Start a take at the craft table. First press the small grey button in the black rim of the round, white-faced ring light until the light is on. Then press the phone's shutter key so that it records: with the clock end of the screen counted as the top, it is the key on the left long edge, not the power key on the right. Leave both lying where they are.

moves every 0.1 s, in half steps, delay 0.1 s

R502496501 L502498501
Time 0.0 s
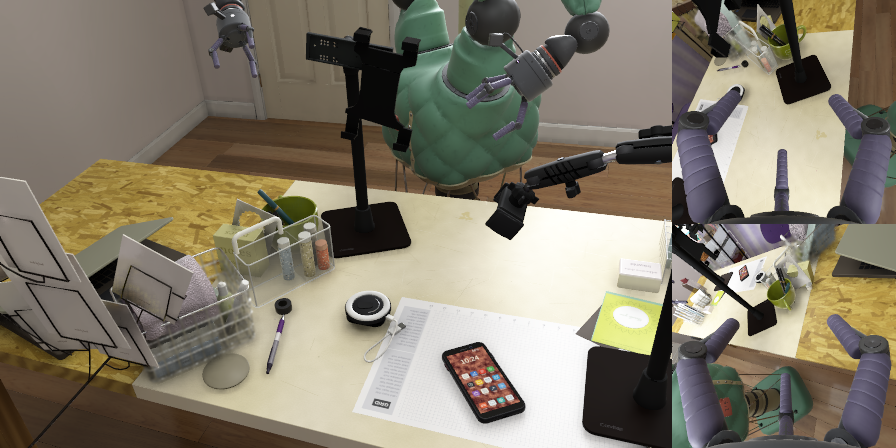C534 R431634624517547414402497479102e481550708 L556641539418558495485486598102e590532586

L493502492504498498500
L484510468511494496500
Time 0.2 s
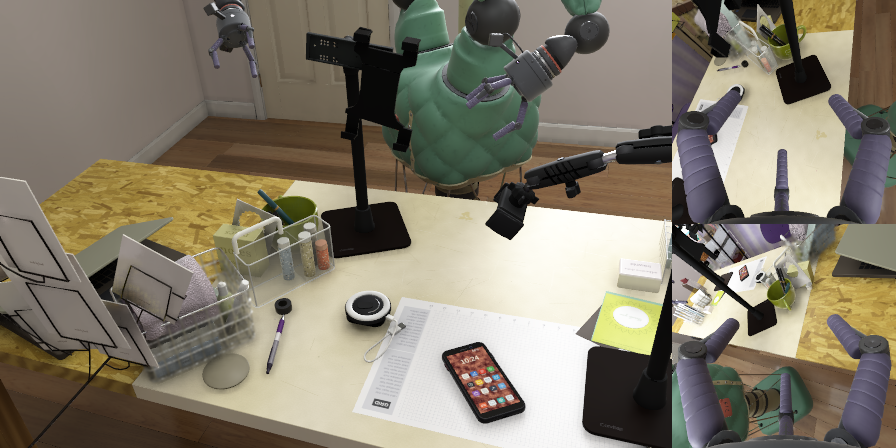C534 R431634625517547414402497479102e481550708 L556641540418558496485486598102e590532586

R501498498 L467522438519488494500
L454536415527484490500
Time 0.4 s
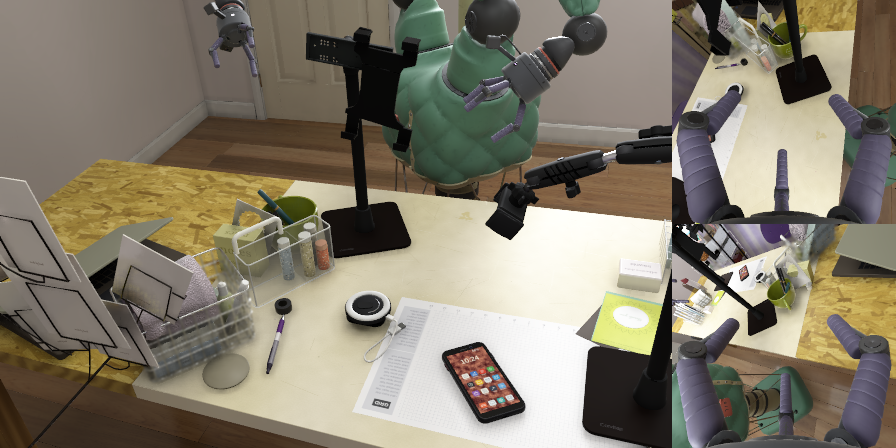C534 R431634625517547414402497479102e481550708 L553643535420560496482481597102e591533583

L440546407533480490500
L432556404535478486500
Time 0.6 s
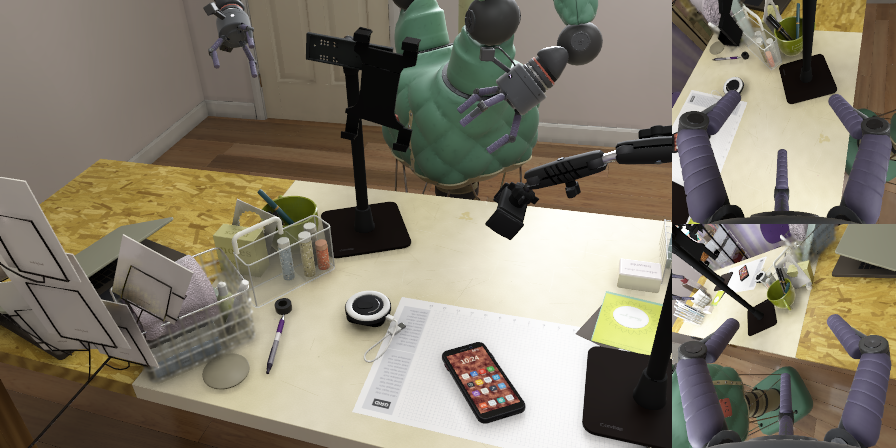C534 R431634625517547414402497479102e481550708 L550645529421561498478475594102e592534580

L424560405537476488500
L420566407538474486500
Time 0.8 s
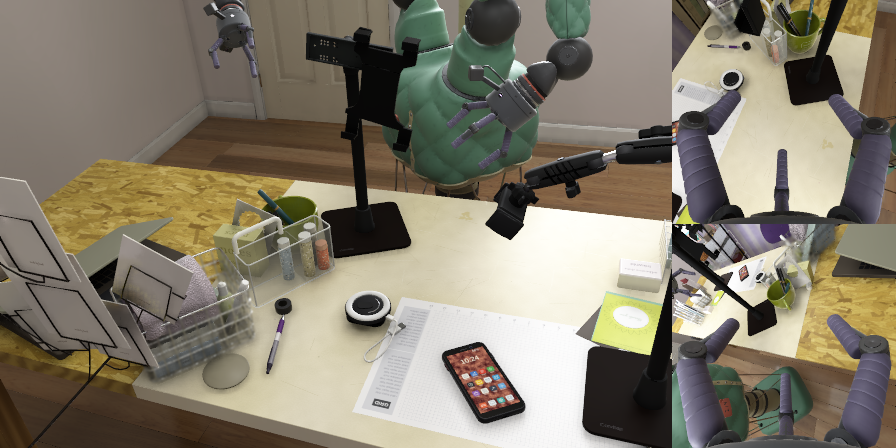C534 R431634625517548414402497479102e481550708 L544650521424565500471466590102e592537572

L417568410538474486500
L415570413538476486500
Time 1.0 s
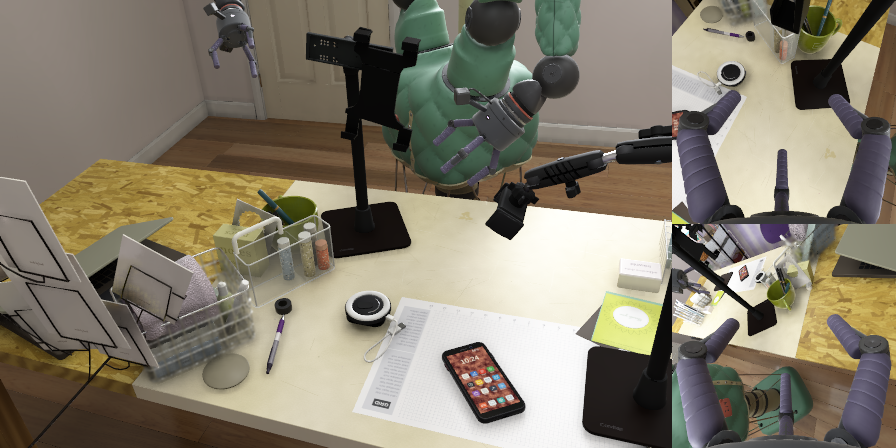C534 R431634625517548414402497479102e481550708 L537656513426567502464458583102e591542563

L413570417535476486500
L410570420535476486500
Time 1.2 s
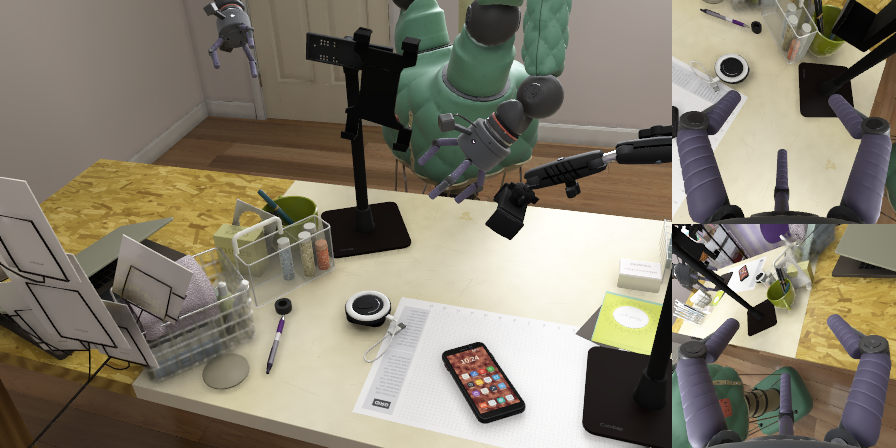C534 R431634625517548414402497479102e481550708 L530662506429570505457450575102e588547555

L406572425535474486500
L404572428537474488500
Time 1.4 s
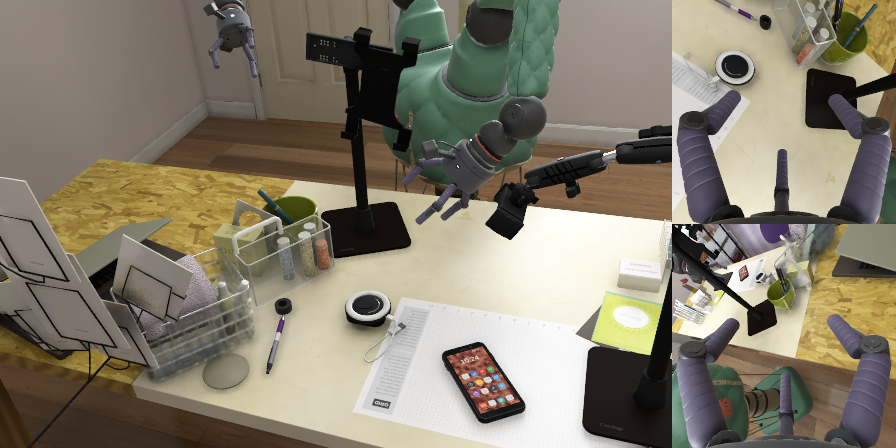C534 R431634625517548414402497479102e481550708 L521670497432573509448443564102e581557543

L402572431538476486500
L402572434538476486500
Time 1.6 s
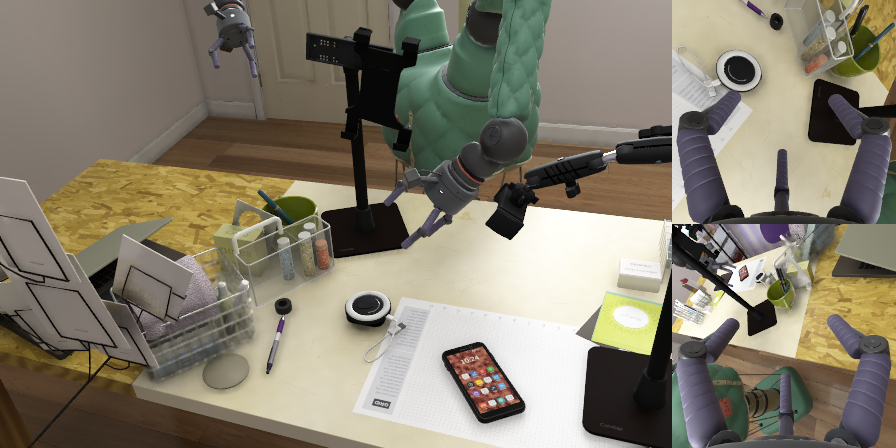C534 R431634625517548414402497479102e481550708 L514675493433574511443440556102e578561540

L403568439535476486500
L407562447534478488500
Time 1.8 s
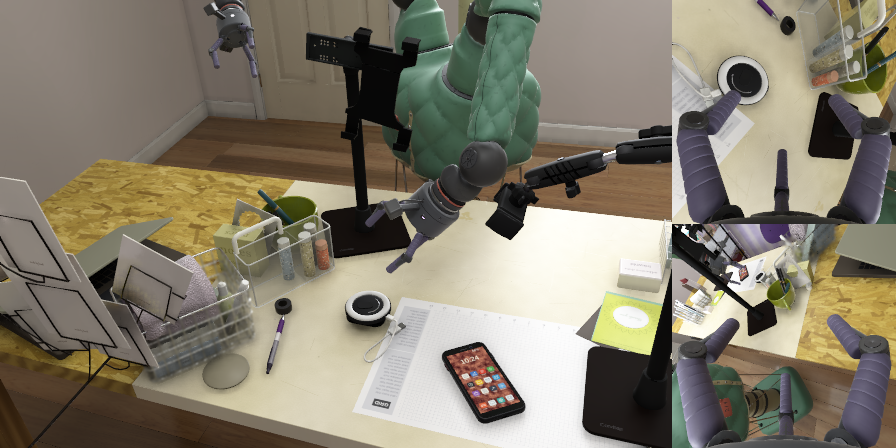C534 R431634625517548414402497479102e481550708 L506681487436575516437436545102e572569533

L417550460527480490500
L433538472522484491500
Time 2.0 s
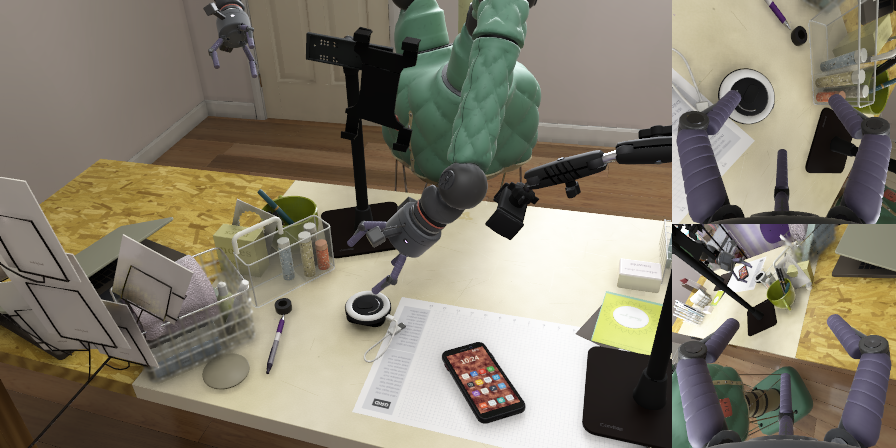C534 R431634625517548414402497479102e481550708 L498686482437575519433435535102e566578529

L455524484514490495500
L476510492507494498500
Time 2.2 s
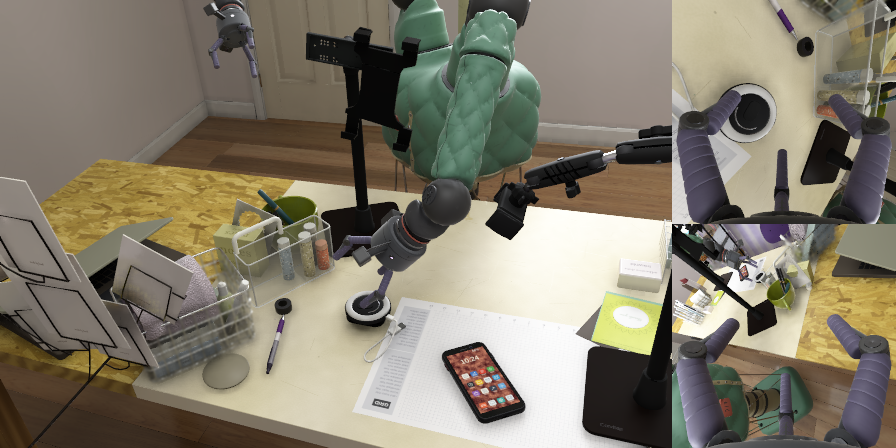C534 R431634625517548414402497479102e481550709 L492690480438576521430435527102e562585526

hold
hold
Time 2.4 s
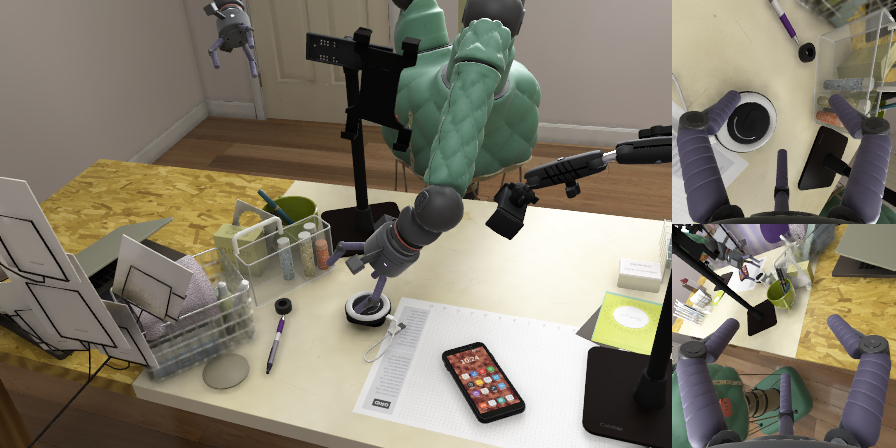C534 R431634625517548414402497479102e481550709 L490691479438576522429434525102e559588525

hold
hold
hold
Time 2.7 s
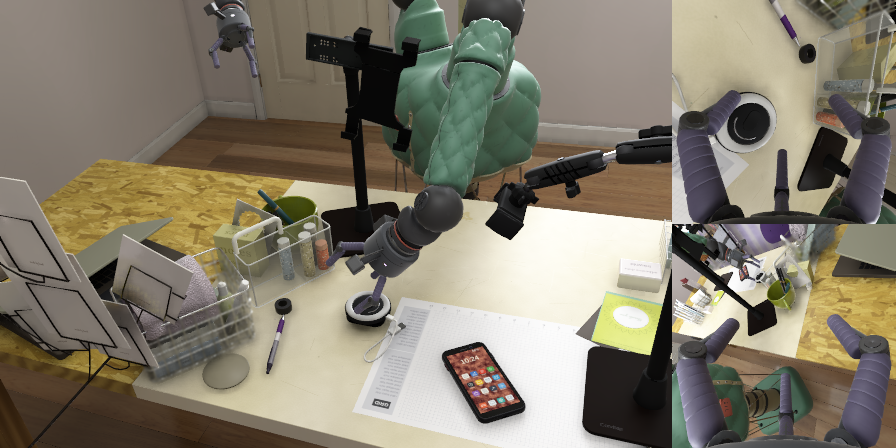C534 R431634625517548414402497479102e481550709 L490691479438576522429434525102e559588525

L502494504
hold
L502492504
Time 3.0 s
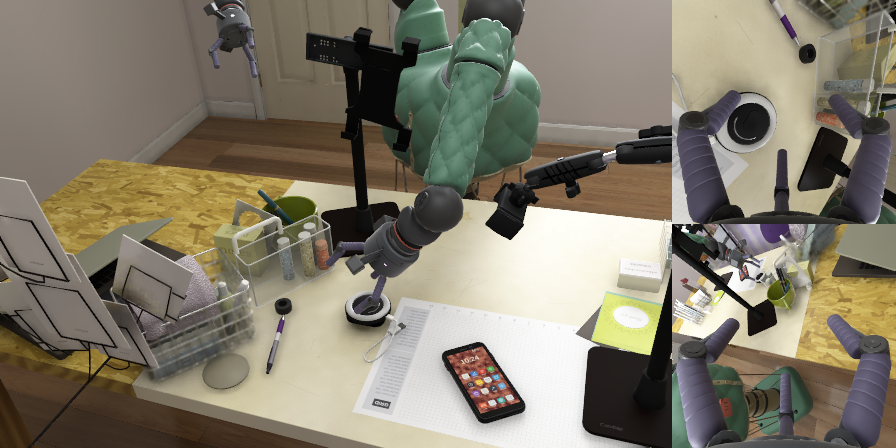C534 R431634625517548414402497479102e481550709 L490691479438575522429434525102e559588525

hold
hold
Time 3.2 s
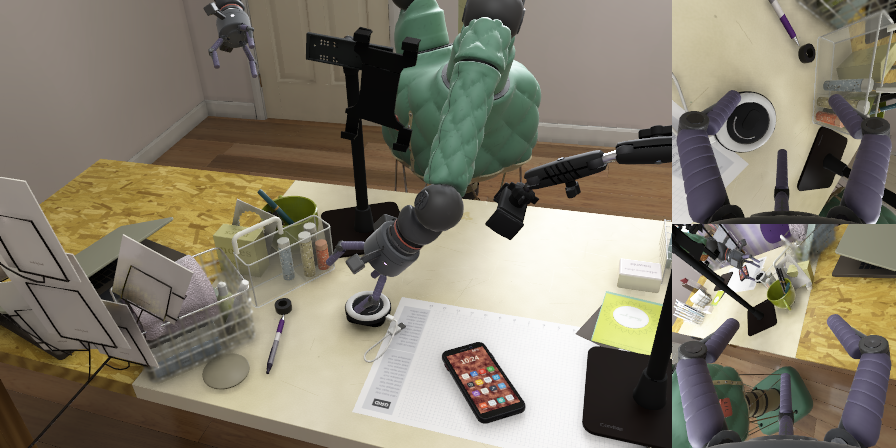C534 R431634625517548414402497479102e481550708 L491691479438575522429434525102e560588526

hold
L488508503
L475518504
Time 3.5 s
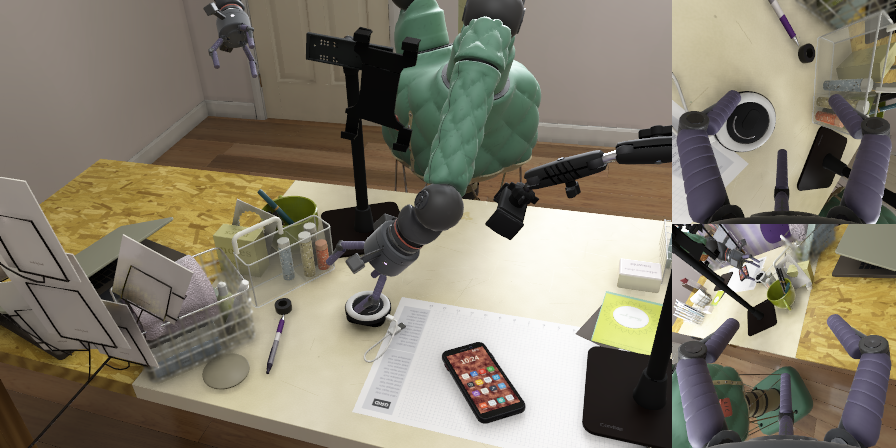C534 R431634625517548414402497479102e481550708 L491691479438576522429434525102e560588526

L474530505
L482534504
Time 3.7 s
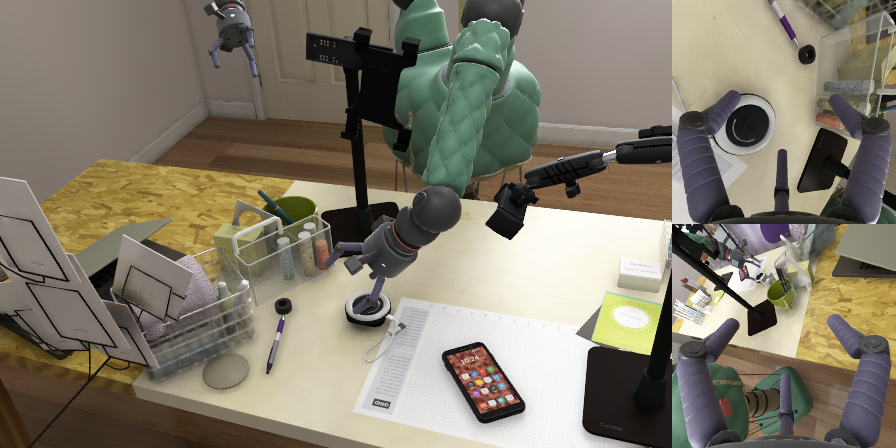C534 R431634625517548414402497479102e481550708 L488693479438576522429434525102e557591525

L493530502
L498524503
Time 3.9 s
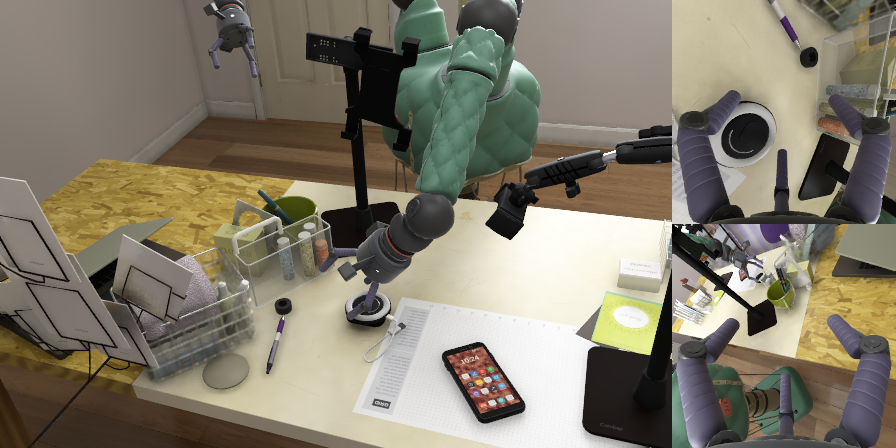C534 R431634625517548414402497479102e481550708 L487695479438576522429434525102e557592525

hold
L500504503
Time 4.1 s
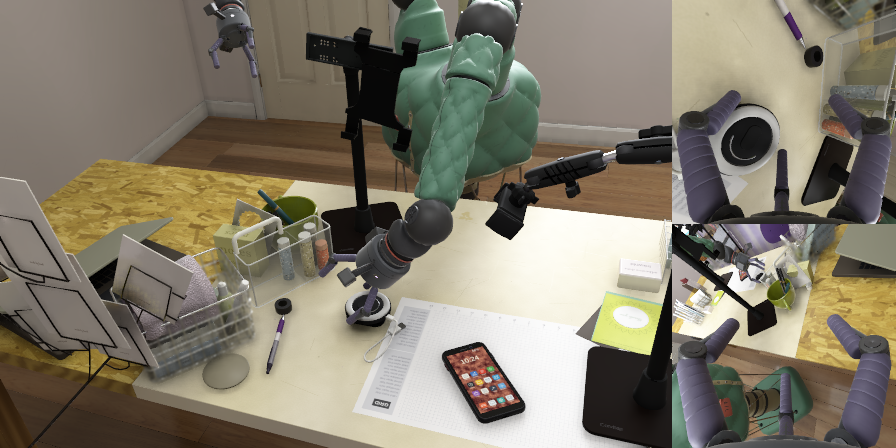C534 R431634625517548414402497479102e481550708 L486698479438575522429434525102e556594524

hold
L503496502500500500490
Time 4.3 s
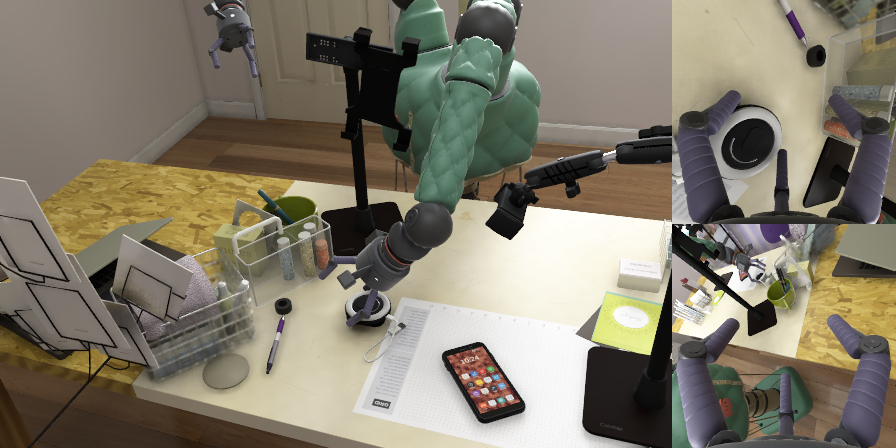C534 R431634625517548414402497479102e481550708 L486699479438575522429434525102e556595524

hold
hold
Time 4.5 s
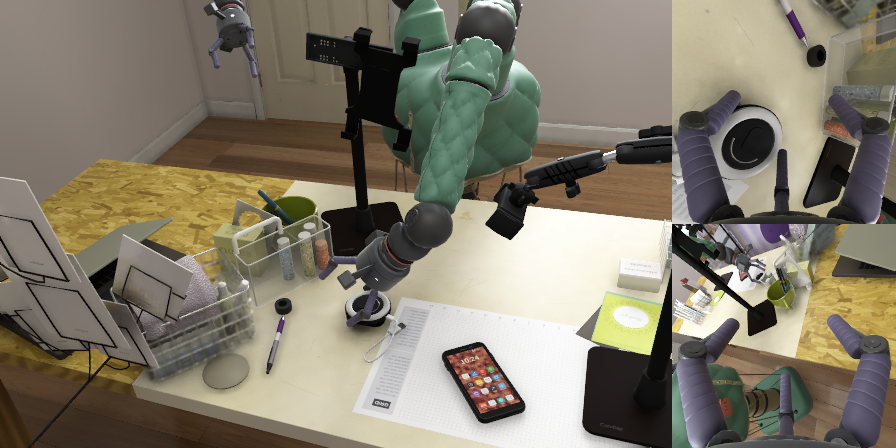C534 R431634625517548414402497479102e481550709 L487699480438575522429434525102e556595524

hold
hold
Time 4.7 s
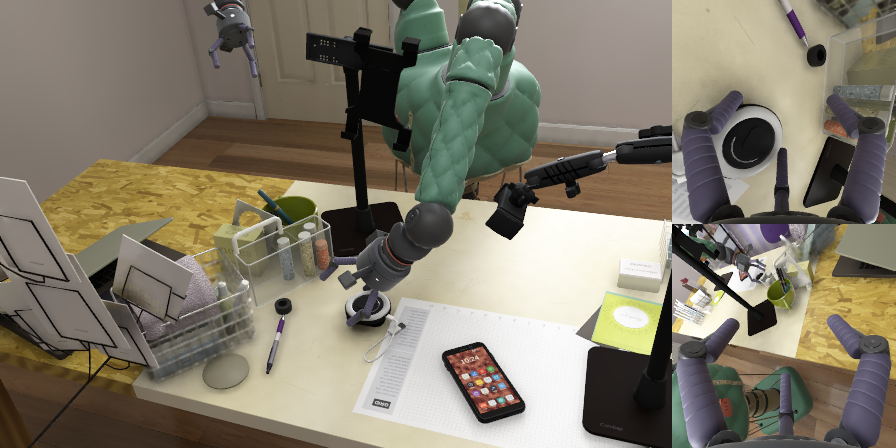C534 R431634625517548414402497479102e481550709 L487699479438575522429434525095e556595524

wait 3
L500496503500500500508
hold
hold
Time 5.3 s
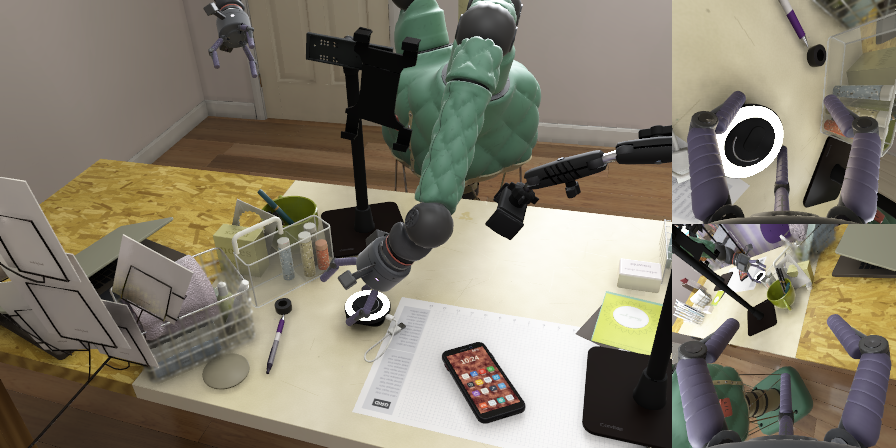C534 R431634625517548414402497479102e481550708 L487699479438575522429434525094e556595524

hold
hold
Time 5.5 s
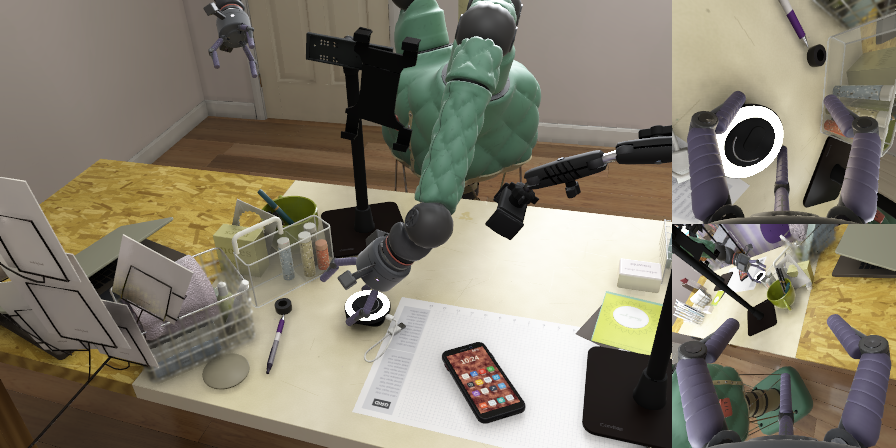C534 R431634625517548414402497479102e481550708 L487699479438575522429434525096e556595524

hold
L500490503
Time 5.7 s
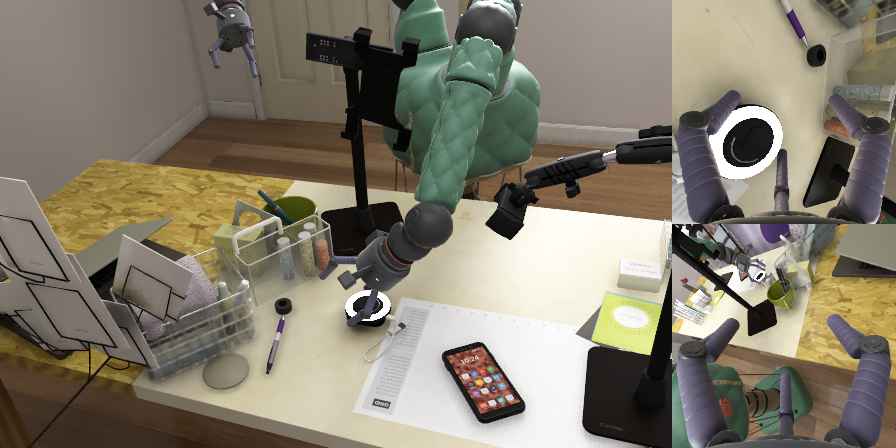C534 R431634625517548414402497479102e481550708 L487699480438575522429434525102e556595524

L498482503
L498470503
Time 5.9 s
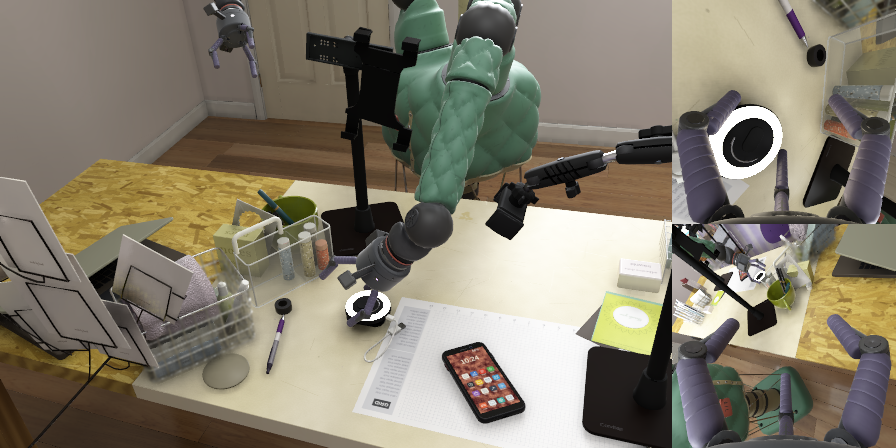C534 R431634625517548414402497479102e481550708 L486698480438575522429434525102e556594524

L498458503
L502456494493498500500
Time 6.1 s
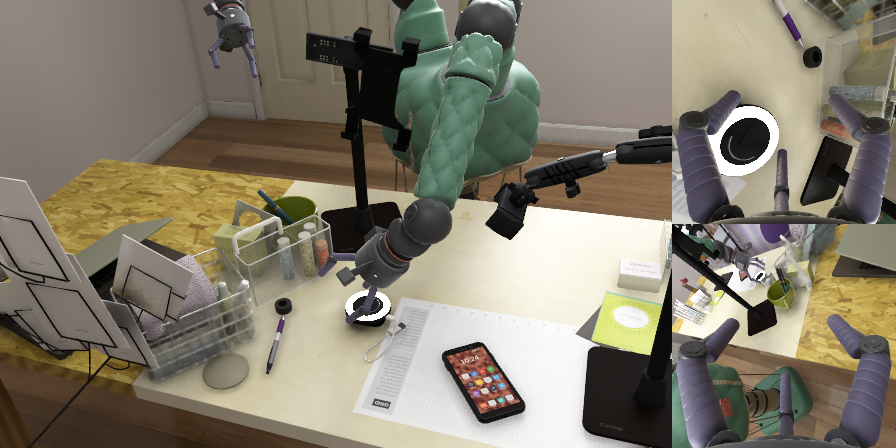C534 R431634625517548414402497479102e481550708 L486696480438575522429434525102e556594525

L506464479483496500500
L510474463471492498500
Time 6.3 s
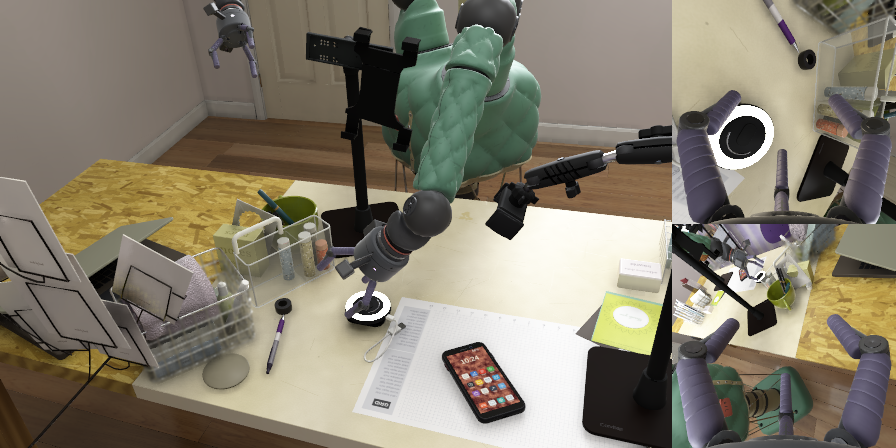C534 R431634625517548414402497479102e481550708 L486692478438576519428435526102e557589526

L514480451461488498500
L520480443457484498500
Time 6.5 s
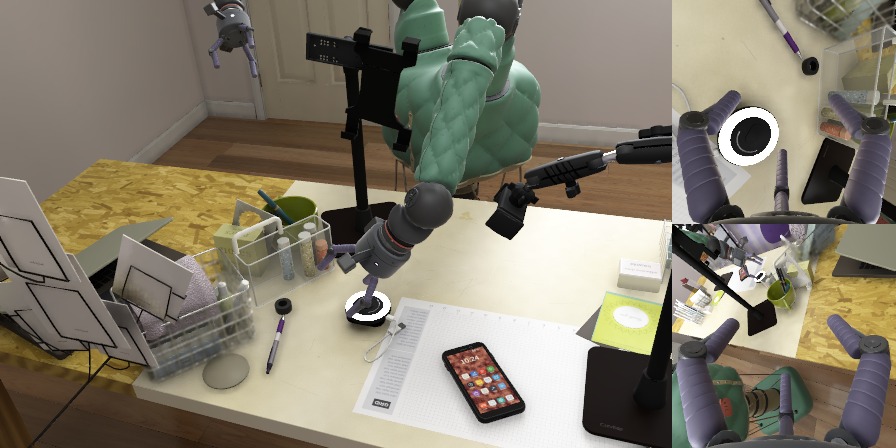C534 R431634625517548414402497479102e481550708 L487691476438578512428438529102e558588526

L524478438455482496500
L531480436454480495500
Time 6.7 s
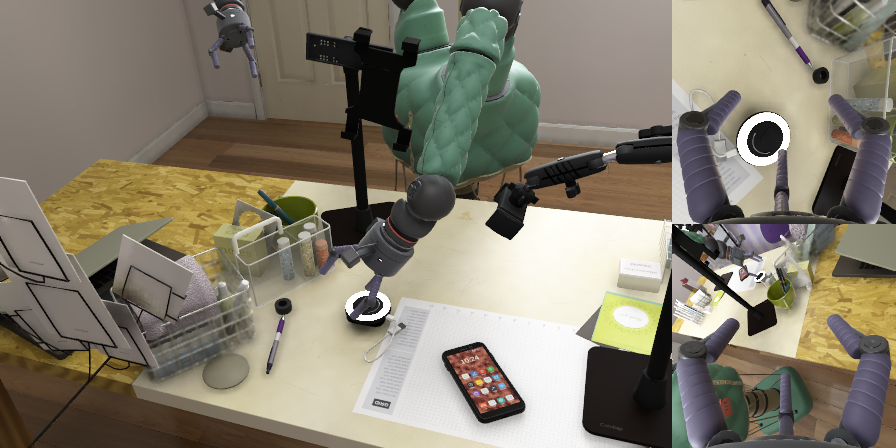C534 R431634625517548414402497479102e481550708 L488690470438579499426442534102e559584527

L537482438455478494500
L544486438456476492500
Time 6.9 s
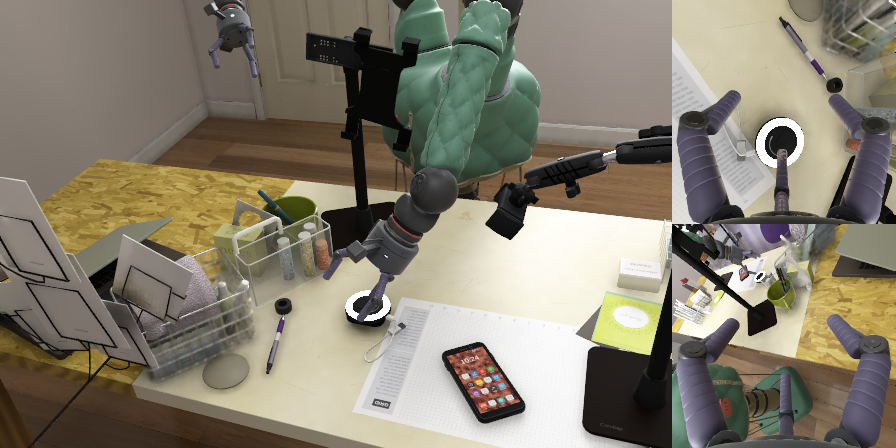C534 R431634625517548414402497479102e481550708 L491688465440578486423448537102e560581529

L551488438460474490500
L560492440464472485500
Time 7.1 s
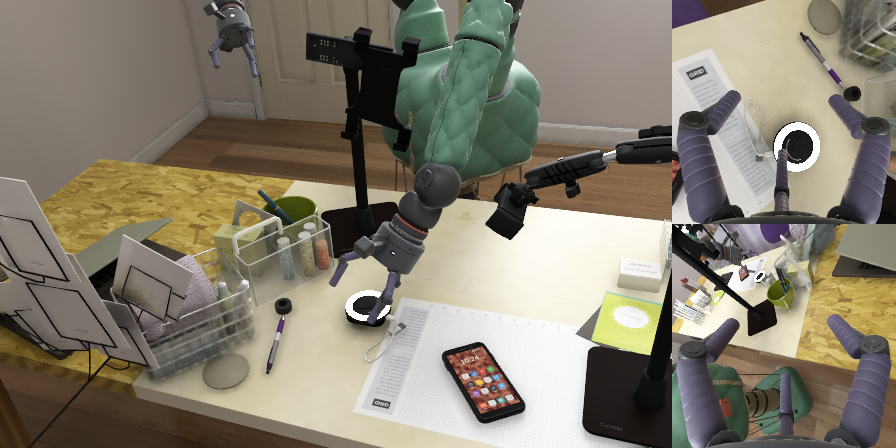C534 R431634625517548414402497479102e481550708 L495687458444577468418456537102e562579531

L566494442466470482500
L572498447471470476500
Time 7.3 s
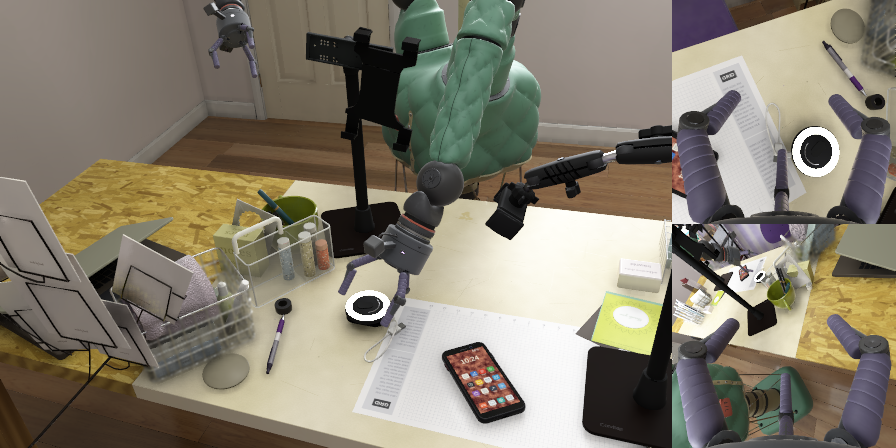C534 R431634625517548414402497479102e481550708 L499687454449576459415461535102e562579532

L578502453474468471500
L580506460480470467500
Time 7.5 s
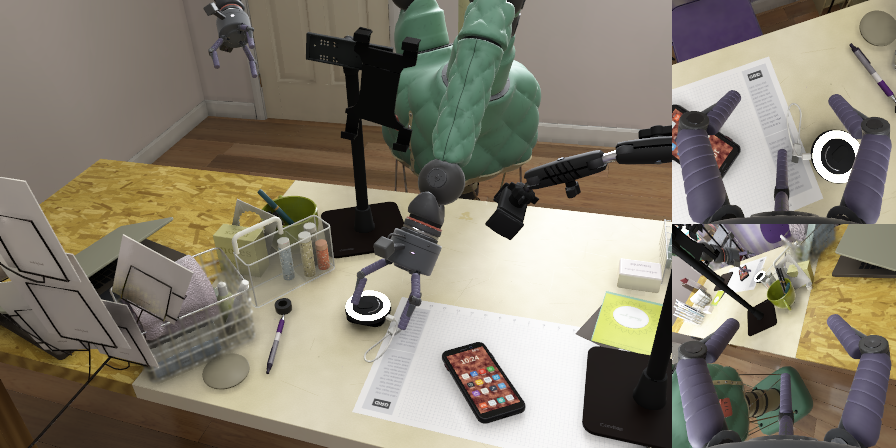C534 R431634625517548414402497479102e481550708 L507687448461575447408473529102e563581536

L580510467484470465500
L579512472489472462500e486518499
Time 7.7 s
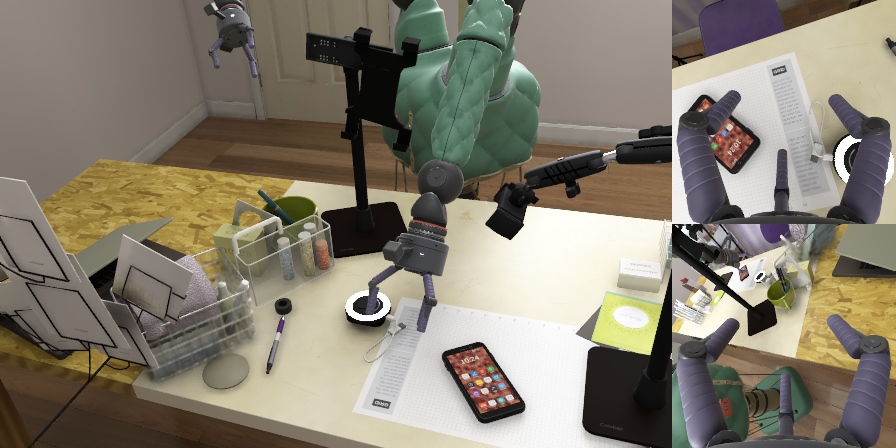C534 R431634625517548414402497479102e481550708 L512688446470576442405480523102e563583537

L577514478491474458500e482516491
L575516486495476456500
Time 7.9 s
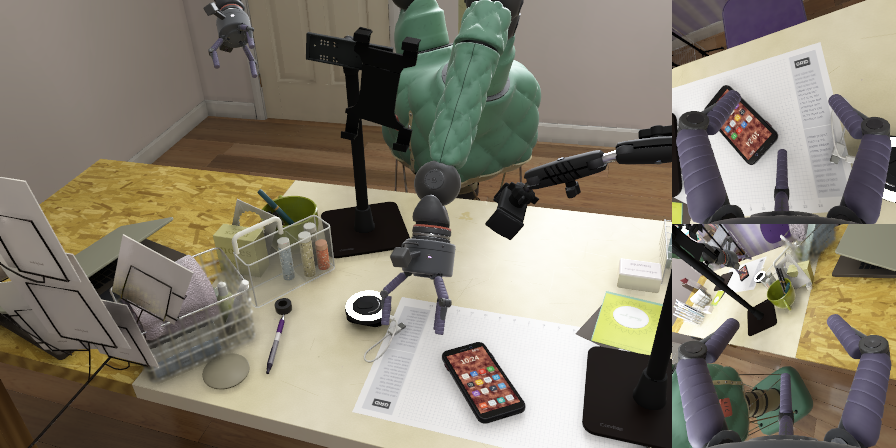C534 R431634625517548414402497479102e481550708 L519690443484576437402492516102e562584538

L573518492498478456500
L568518499500480457500
